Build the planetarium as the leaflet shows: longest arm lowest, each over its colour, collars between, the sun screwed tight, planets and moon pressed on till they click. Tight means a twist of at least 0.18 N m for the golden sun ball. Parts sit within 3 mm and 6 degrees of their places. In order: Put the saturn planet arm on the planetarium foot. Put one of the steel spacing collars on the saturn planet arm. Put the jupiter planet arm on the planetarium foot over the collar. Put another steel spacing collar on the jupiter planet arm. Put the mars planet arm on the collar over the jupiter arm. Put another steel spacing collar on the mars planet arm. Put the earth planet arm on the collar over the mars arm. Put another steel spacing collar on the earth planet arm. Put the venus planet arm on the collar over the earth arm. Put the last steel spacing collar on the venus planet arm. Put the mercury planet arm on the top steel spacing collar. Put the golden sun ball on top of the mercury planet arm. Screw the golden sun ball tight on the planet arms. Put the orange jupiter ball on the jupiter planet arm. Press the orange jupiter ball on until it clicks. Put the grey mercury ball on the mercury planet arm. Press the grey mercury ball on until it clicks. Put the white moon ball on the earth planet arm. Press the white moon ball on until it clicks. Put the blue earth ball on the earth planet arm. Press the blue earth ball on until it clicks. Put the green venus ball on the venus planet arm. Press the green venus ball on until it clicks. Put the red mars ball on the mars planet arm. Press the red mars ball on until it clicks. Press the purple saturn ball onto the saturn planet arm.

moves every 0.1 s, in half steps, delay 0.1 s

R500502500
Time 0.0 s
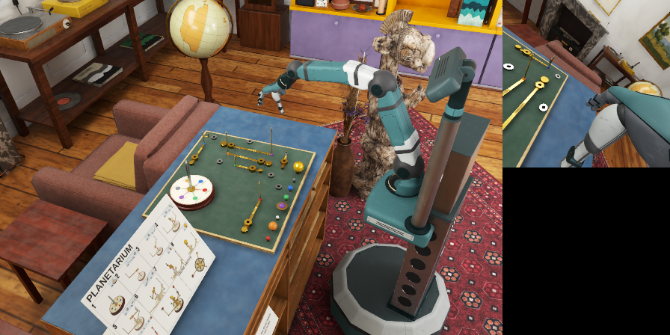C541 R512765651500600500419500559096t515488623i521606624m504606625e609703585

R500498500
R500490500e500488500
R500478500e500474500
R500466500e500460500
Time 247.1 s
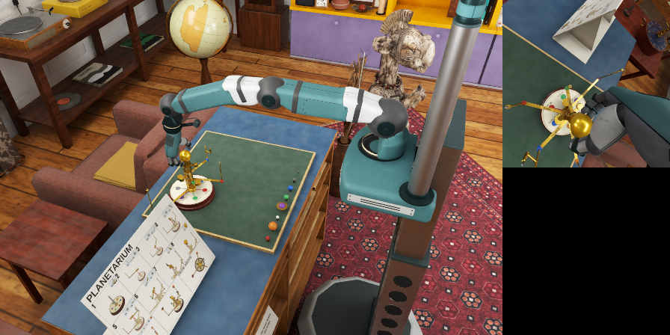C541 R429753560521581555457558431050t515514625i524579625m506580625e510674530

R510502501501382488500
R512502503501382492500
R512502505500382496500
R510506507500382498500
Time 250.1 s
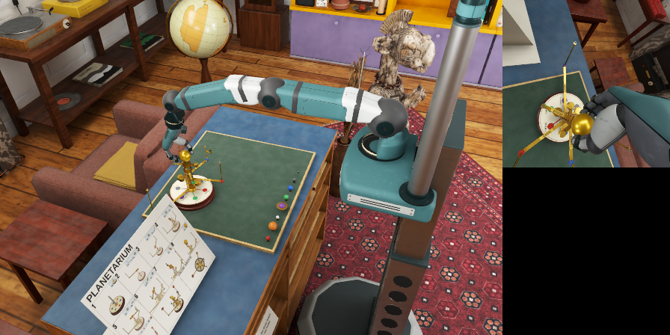C541 R429755561548587499413548509036t514521624i524573625m506573626e511676535

R503502512484618499500
R505502510484618495500
R505502508486618493500
R508502507489618491500
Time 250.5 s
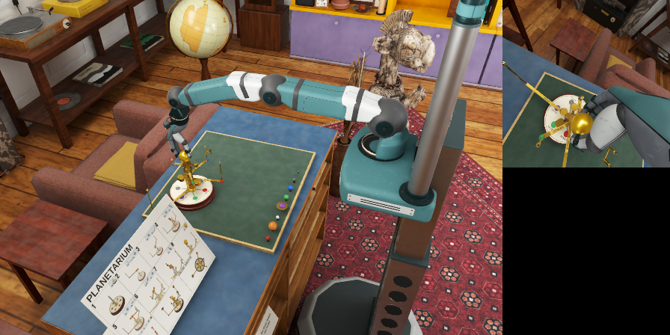C541 R429755561530584454448554566037t516521624i523572625m506572625e513675538

R510502503491618489500
R510500501493618491500t501520496m500490497
R510500497496618496500
R511500493498618498500
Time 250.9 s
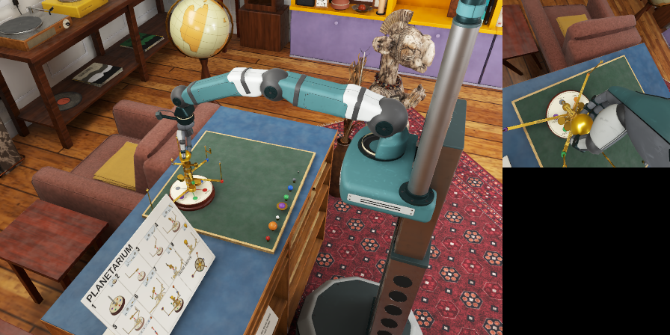C541 R429755561493580440508560580037t516519624i523571625m506571625e513670538

R511500491500618500500
R507500488500618500500
R505500486500618500500t502522495i499489498m500491497
R503500486500618500500
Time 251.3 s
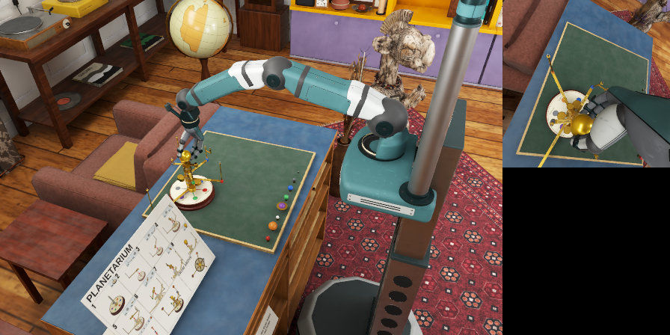C541 R430755561448580470569560540037t516519625i523571625m506571625e515659534

R501500488500610500500t501516496i499492498m500493498
R501500492500570500500t500505499i500497499m500498499
R500500496500528500500t500499500i500501500m500501500
Rt500497500i500503500m500503500
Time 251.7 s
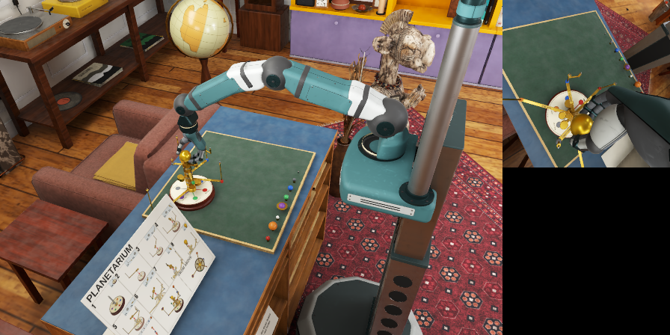C541 R430755561440580506580560491038t516519625i524572625m506572625e514659532

Rt500495500i499505500m500505500
Rt500494499i499507500m500507500
Rt499497499i500506500
Rt500499500i500503500m500503500
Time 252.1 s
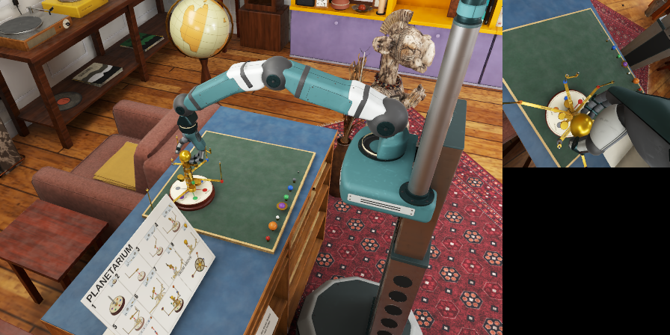C541 R430755560440580507579560491050t516513624i523578625m506578625e514658532

Rt500501500
hold
hold
R500498506500456500500
R499492510500410500500
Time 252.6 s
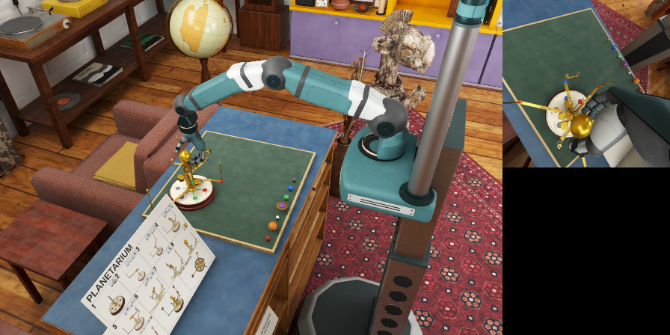C541 R430755560440580501580560499051t515514624i523580625m506580625e514658532

R497494514500386500500
R495500512500386500500
R493504510500386500500
R490502505500384500500
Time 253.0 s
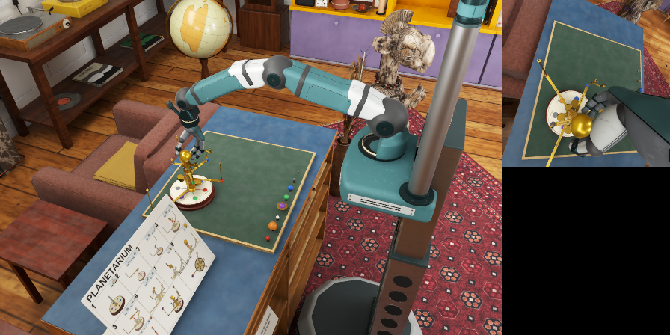C541 R430754561454580461562560551051t515514624i523580625m506580625e515660535

R490502503500384502500
R490502503502386502500
R490502501504386506500
R490502499507386509500
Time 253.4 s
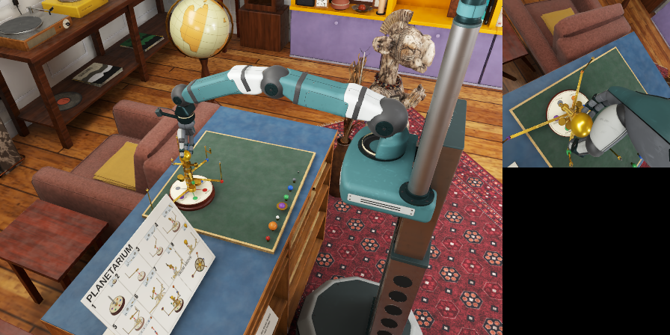C541 R429754561496580440504560580051t515514624i523580625m506580625e514669538

R490500495509386511500
R490500493513386511500
R493500491515386509500
R495500490516386507500
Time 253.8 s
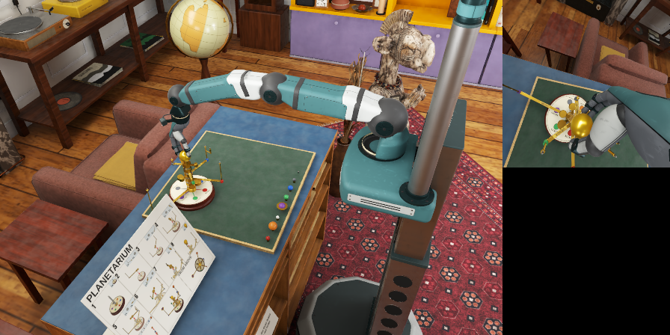C541 R429754561534585460439552560051t515514624i523580625m506580625e512675537

R497502488516386503500
R499502488516386501500
R499502488516386497500
R501502488515386493500
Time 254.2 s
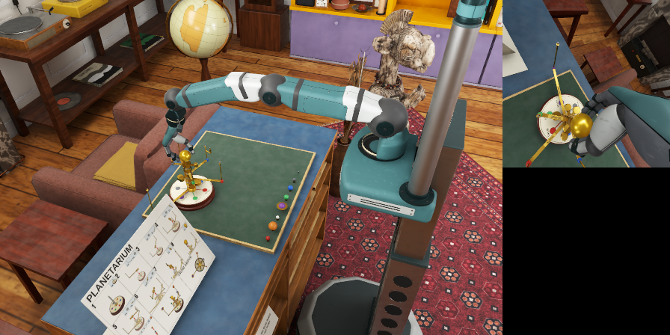C541 R429753560547588512412548493051t515514624i523580625m506580625e511674533

R505510490515388491500
R507512492511394489500t500505500i500495500m500496500
R504508494507432492500
R502506498502472496500m500496500
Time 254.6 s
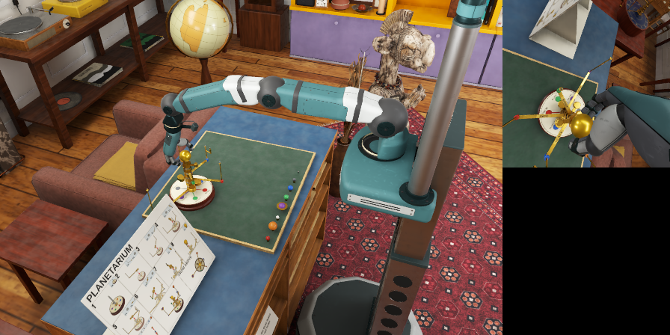C541 R429755560532583547439555444045t516517624i523576625m506577625e510674530

Rt500504500i500496500m501496500
Ri500496500m501496500
Rt499499500i500496500m500496500
Rt500503500i500499500m500499500
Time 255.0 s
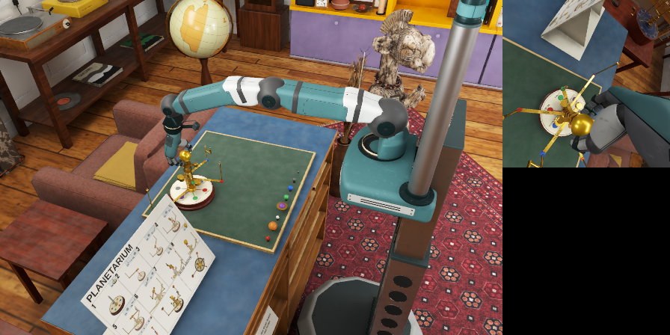C541 R429755560531582548440556442040t516518624i524573625m507574625e510674530

Rt500511498i500496499m500496499
Rt501520496i499493499m500493498
Rt501521495i499491498m499491497
R498502500500508500500t501521495i499490498m499489497
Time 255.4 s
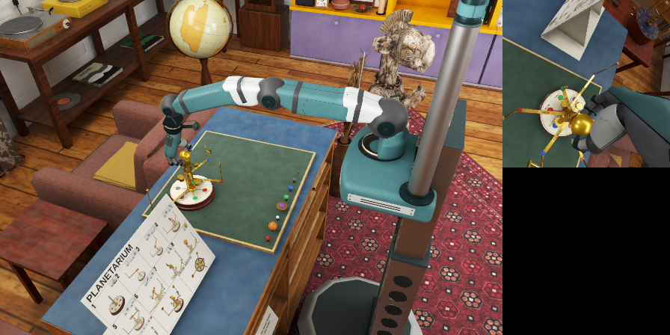C541 R429755560531582548440556442038t516520624i524573625m507573625e510675531

R496502504496546506500
R495500508491586509500i499490498
R495500510487608511500t502521495
R495502512485612509500
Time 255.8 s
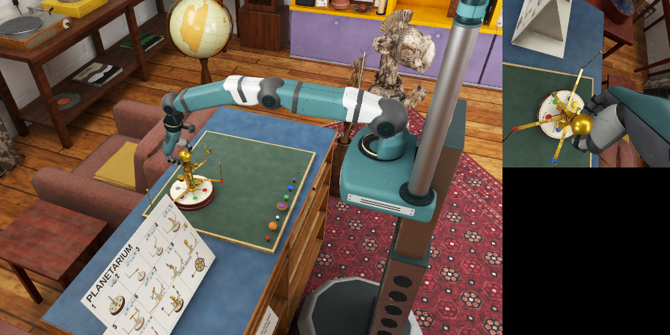C541 R429755560543585529420551469037t515521624i524573625m506573625e511675532

R497502512485614507500
R499502512484614503500
R501504512484614501500
R503504512484614497500
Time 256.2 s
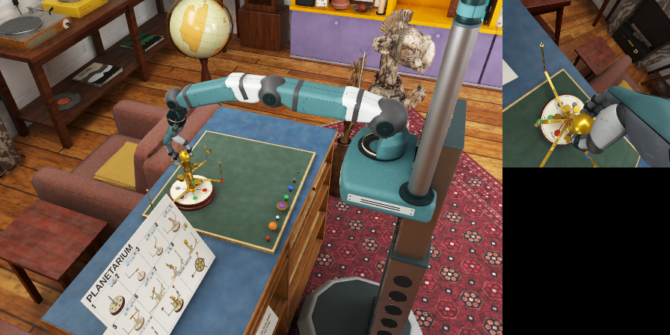C541 R429755561543587475423550540037t516521624i524573625m506573625e512676536

R505504510486614493500
R507504509487614491500
R510504507489614491500
R510502503493616489500
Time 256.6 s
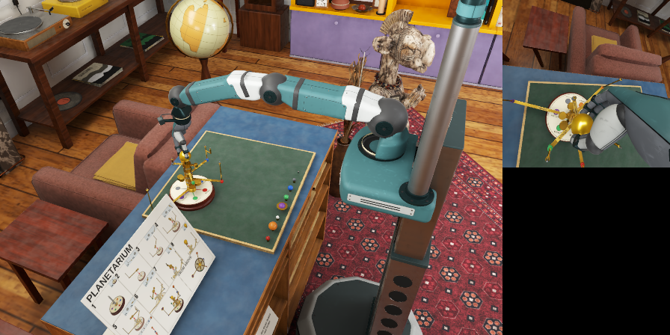C541 R429755561512581443477558578037t516521624i524572625m506572625e513674538

R512502501494614494500
R512502497496616496500
R512500495498614498500
R511500493498616498500
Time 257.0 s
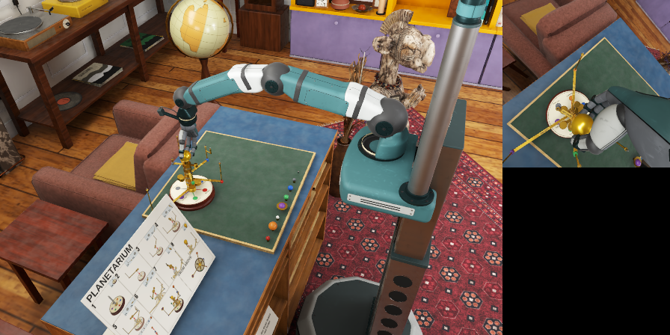C541 R429755561468580449542560568037t516520624i524572625m506572625e514664537

R509500491500614500500
R507500488500614500500
R505502486500614500500
R503500486500608500500t502516497i499493499m500493498
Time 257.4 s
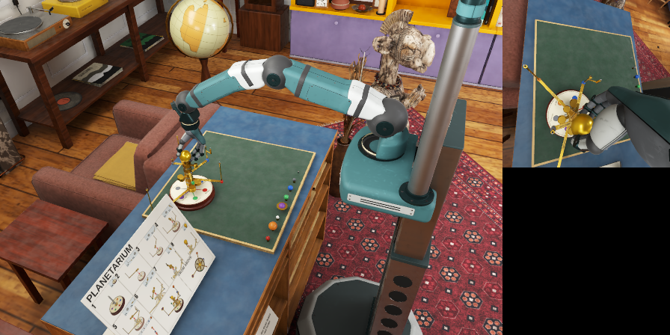C541 R430755561442580482576560524037t515520624i524572625m506572625e515659534

R501500488500570500500t501505500i499498500m500498500
R500500494500528500500t500499500i500501500m500501500
Rt501497500i500503500m500503500
Rt501495500i500505500m500505500
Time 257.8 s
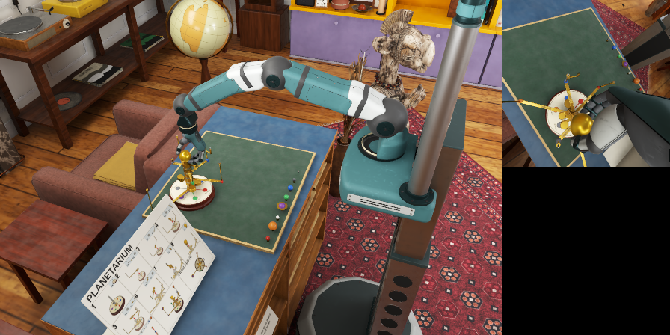C541 R430755560440580507579560491040t514518625i524573625m506573625e514658532

R500502500500500500500t501495500i499506500m500506500
hold
R500502502t500499500i500502500
R500502502
hold
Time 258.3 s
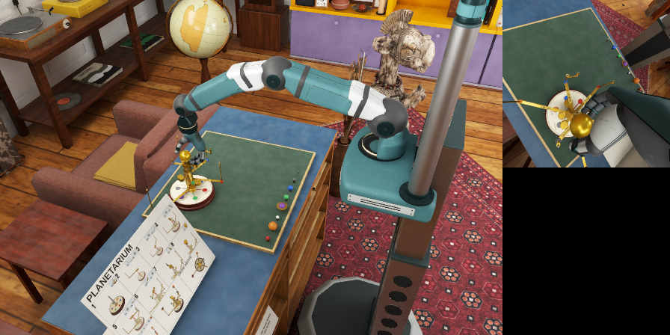C541 R430755560440580507579560491051t515514624i524579625m506579625e514658531

hold
R500498506500458500500
R499494510500414500500
R499494512500394500500
R495500510500392500500
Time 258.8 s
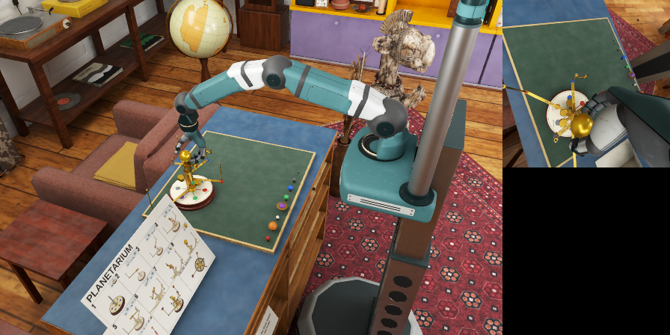C541 R430754561441580490579560514050t515514625i524579625m506580625e515658533

R493502508500392500500
R491502507500390500500
R490502505500390500500
R490502505500388502500
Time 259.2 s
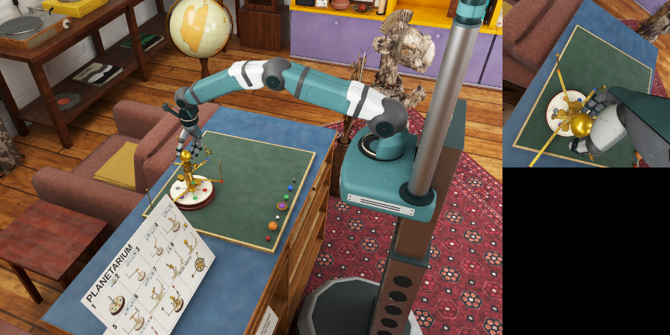C541 R430754561465580451547560565050t515514625i524579625m506580625e514663536

R490502501504388504500
R490502499505386508500
R490506495509384511500
R490510495511392511500t500506500i500495500m500496500
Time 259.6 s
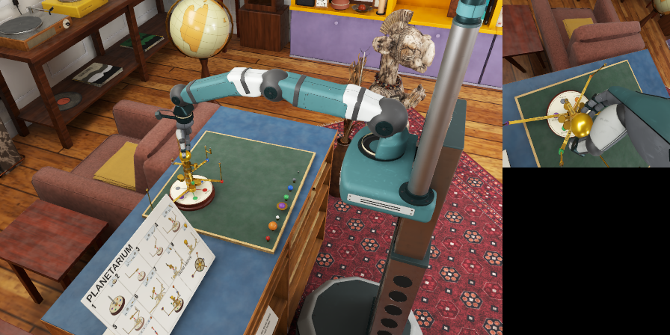C541 R429754561514581443475558578050t515514625i524579625m506580625e513674538

R494508496509430509500
R498504500504472504500i500495500m500496500
Rt500505500i500495500m500496500
R500502500500500500500t499499500i500495500m500496500
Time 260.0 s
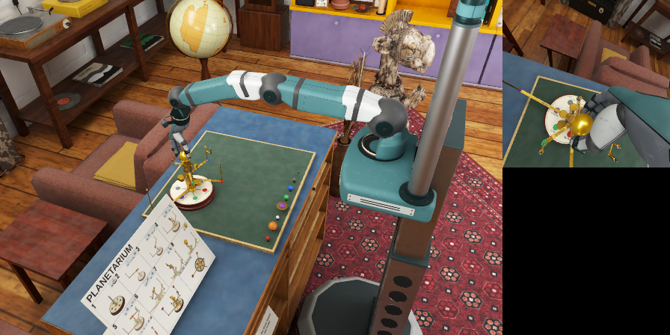C541 R429755561531585457443553563042t516518625i524575625m506576625e512674537

Ri499500500m500496501
R500502500t500506499i499497500m500498500
Rt502521495i499491498m500493498
Rt503532491i498484496m500487495
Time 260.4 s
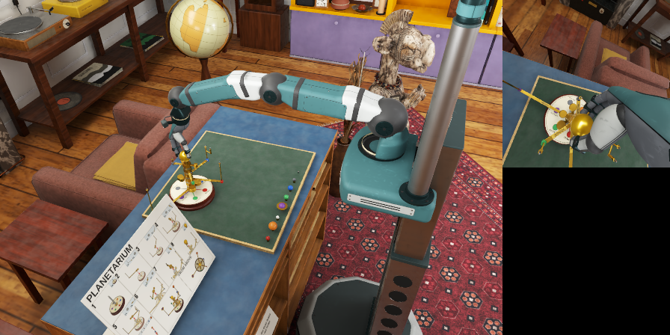C541 R429755561531585457443553563038t515520624i524573626m506573625e512675537

Rt502525493i499487497m500489496
R500502500500504500500t501525493i498486497m500488496
R502502502496528498500
R504502504492554493500t502527493
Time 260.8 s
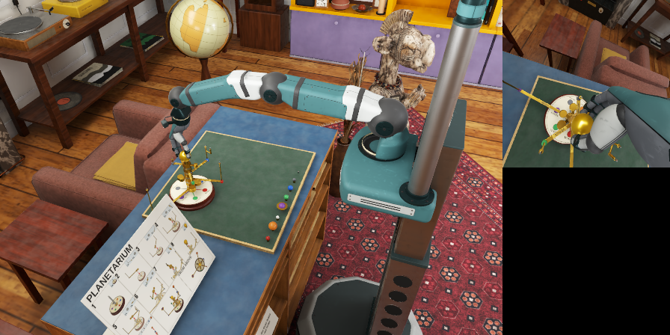C541 R429755561528584454448554566036t514521624i524572625m506572625e513674537

R506502504491570491500t504528492i498485496m500487496
R508502505493572491500t506532490i498484496m499485495
R508502505495572492500t508535488i497482495m499483494
R508500503494570494500i497483495
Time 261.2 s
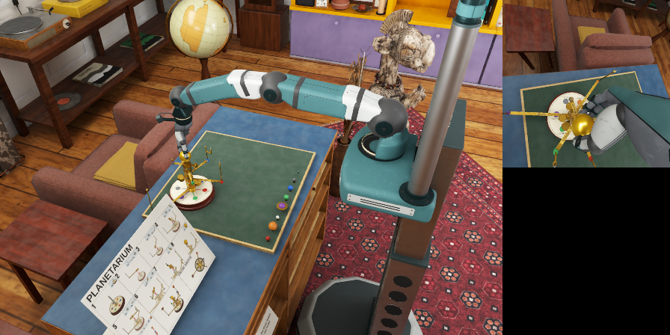C541 R429755561509581442482559579036t511521624i525571625m506572625e513674538

R510500501496570496500t509535488
R510500501498570496500
R510500499498570498500
R508500497498566498500
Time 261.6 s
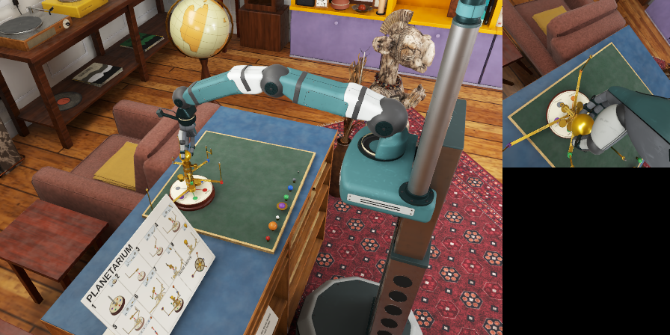C541 R429755561481580443523560576035t512520624i524570625m506572624e514668538

R508500497498558498500t509536487m500485495
R506500496498548498500
R506500496500542498500
R504500496500540500500
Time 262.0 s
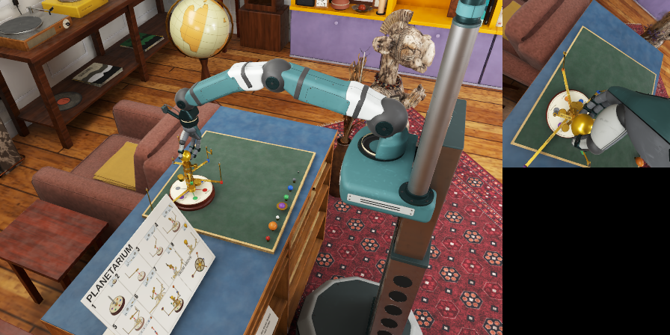C541 R429755561460580455553560560035t513521624i525570625m507572624e515662536

R504500496500540500500t510536487
R504500496500540498500
R504500496500540498500
R504500494500540500500
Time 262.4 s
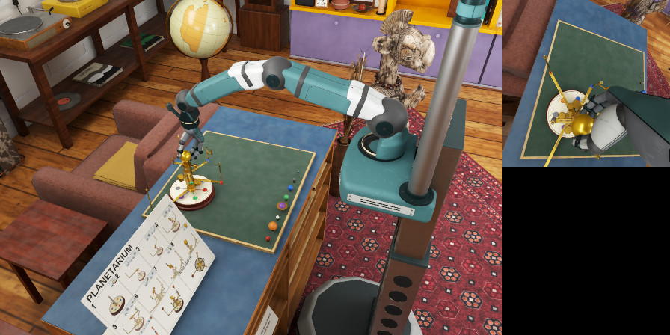C541 R430755561450580466566560545035t513521624i525570625m507572624e515660535

R504500494500540500500
R502500494500540500500
R502500494500542500500
R502500494500542500500t511536487
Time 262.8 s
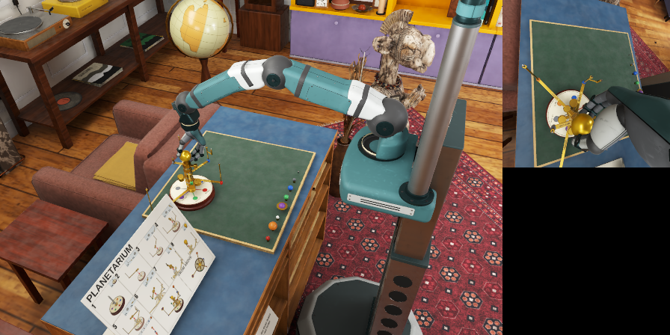C541 R430756561442580484577560522036t513521624i525570625m507572624e515659533

R502500494500540500500
R502500494500540500500
R502500494500540500500
R500500496500538500500
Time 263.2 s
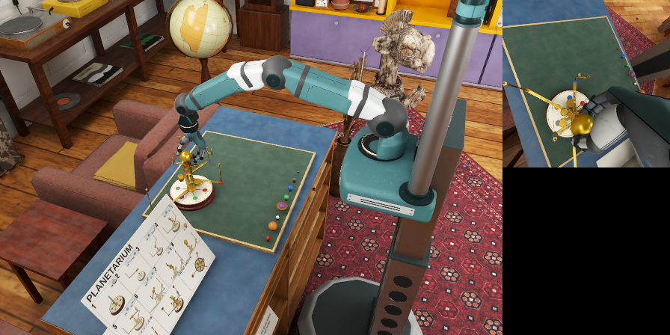C541 R430756561440580498580560502036t514520624i525571625m507572624e514658532

R502500496500524500500
Rt513536487i496483495m498485495
R502498498500504500500
Rt515537486
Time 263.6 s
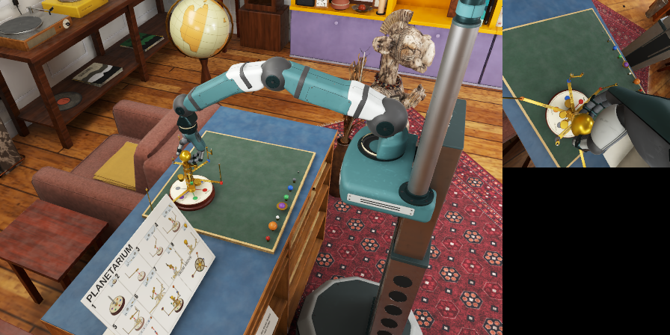C541 R430756561440580506580560491035t512521624i525571625m506571624e514659532

hold
hold
R502500500500500500500
hold
Rt515536487i496481495
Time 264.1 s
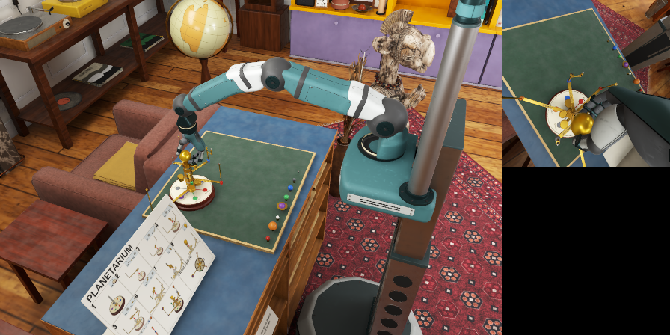C541 R429756560440580506580560492035t513521624i525571625m505571624e514659532

hold
Rt510523494i497488497m500491497
Rt502504500i499498500m500498500
R504500500500504500500t500498500i500502500m500502500
Rt500497500i500504500m500504500
Rt501492499i500508500m500508500
R500500500t502493500i499508500m501508501
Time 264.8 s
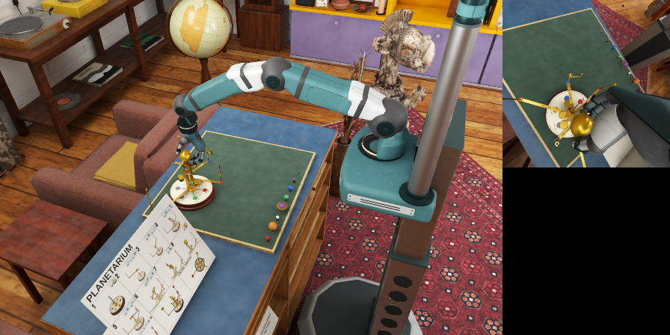C541 R430755560441580507580560491042t512518624i525574625m505574625e514659532

Rt503495500i499504500m501504501
Rt502500500
Rt501502500
hold
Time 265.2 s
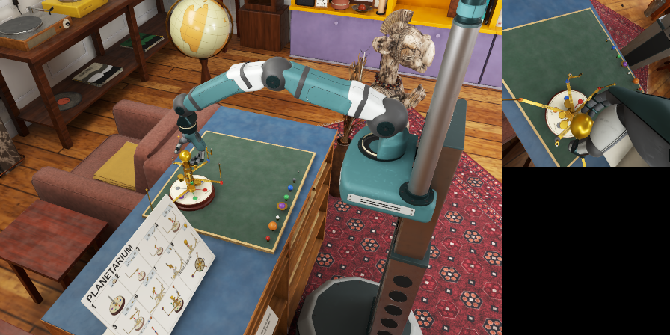C541 R430755560441580507580560491051t515514624i524580625m506579626e514659532

hold
Rt500502500i499499500m500499500
Rt501507500i499496500m500496499
Rt500505500i500495500m500495500
Rt500505500i500495500m500495500
Rt500499500i500495500m500495500
Ri500495500m500495500
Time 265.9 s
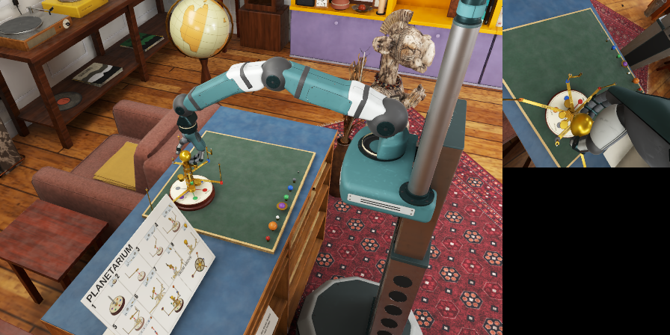C541 R430755560441580507580560491042t515518624i524575625m506575625e514659532

Ri501500500m500498500
Rt501512498i499495499m500495498
Rt502526494i499489497m500490496
Rt503536489i498483496m500484494
R502502502500496500500t503533489
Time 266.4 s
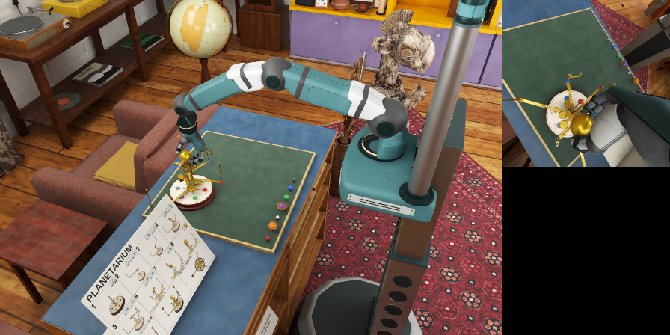C541 R430755560441580507580560491036t515521624i524572625m506572625e514659532

R502502502500488500500t503534489i498482495m499483494
R502502502500482500500
R502502504500478500500m499483494
R502502504500480500500
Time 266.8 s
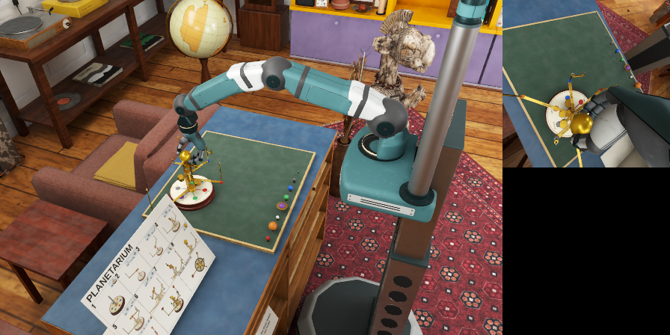C541 R430755560440580502580560498036t517521624i524572625m505571625e514659532

R502500502500488500500
R502500502500498500500t500521495i499489498m500490497
R500502500500510500500t499504500i500498500m500498500
R500502500500516500500t500498500i500502500m500502500
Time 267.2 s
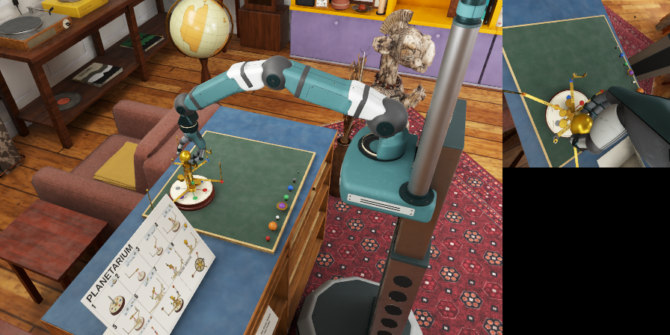C541 R430755560440580499580560501037t517520624i524573625m505571625e514658532

Rt500496500i500504500m500504500
Rt500493500i500507500m500507500
Ri500507500m501507500
Rt499497500i500503500
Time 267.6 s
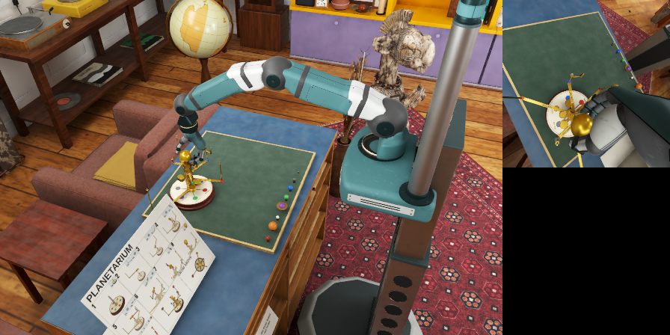C541 R430755561440580502580560497050t517514625i524579625m505578626e514659532

Rt499500500m501502500
Ri499499500
R504498500t499501500
R512486499
R516476499500502500500
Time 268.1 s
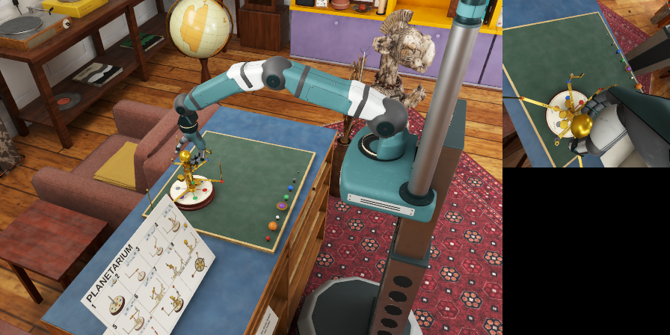C541 R430755561440580502580560497051t516514625i524579625m506580625e515657532

R512472499
R504476500
R500486500
hold
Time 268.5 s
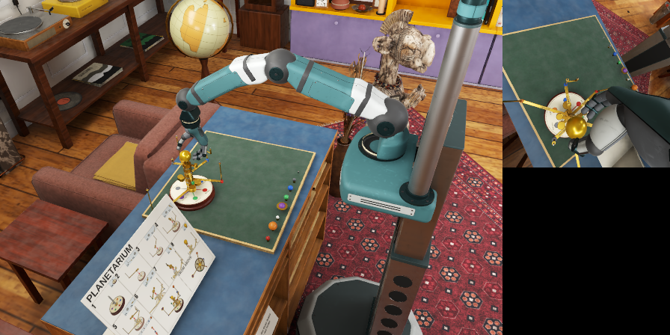C541 R432750560440580502580560497051t515514625i524579625m506580625e516652532

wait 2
Rt500499500i500503501m500497499
Rt500491501i498511502m499483491
Rt500482501i495516501m499468473
Rt500478499i494521498m500468456
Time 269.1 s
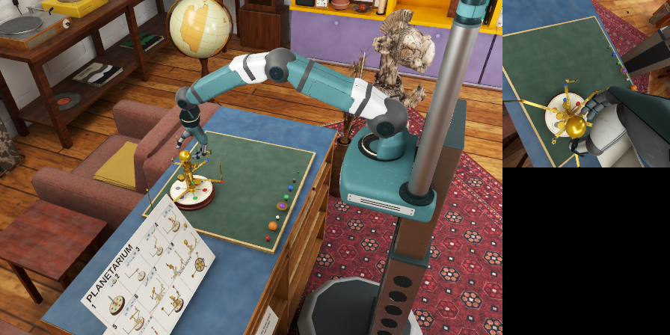C541 R432749560440580502580560497054t515509625i523587627m506569621e516652532

Rt500482497i494516496m501481463
Rm501494476
Rm500498492
Ri499503499m500500495
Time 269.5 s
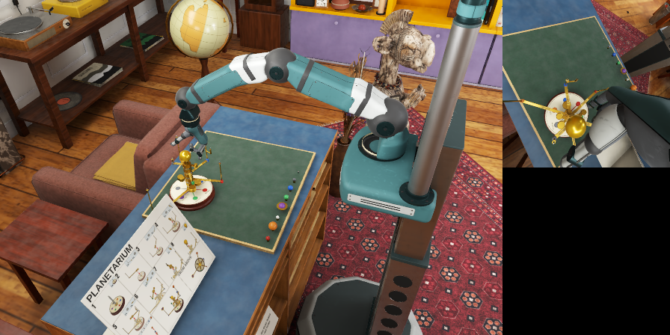C541 R432749560440580502580560497069t515489623i516602625m506543578e516652532

hold
hold
hold
hold
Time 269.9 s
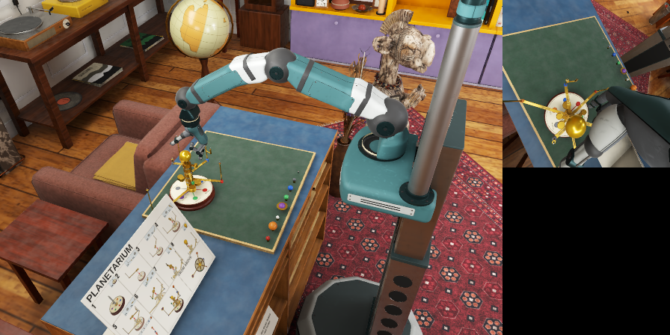C541 R432749560440580502580560497072t515488623i515606624m506544574e516652532

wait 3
R511502483500494500500t500511502i500495502
R525502464500486502500t500518502i500489502
R546500439502468506500i500489501
R566502424503450508500t500512500i500488500
